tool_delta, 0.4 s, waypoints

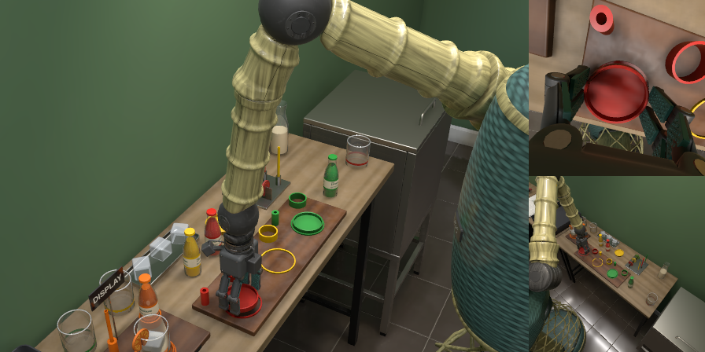R -56 1056 1048, -1 100 0, 50 0 87, 80. Base. Camera 1946, 0 57 82, 100 0 0

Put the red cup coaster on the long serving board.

R497504512500500500490 B500500500
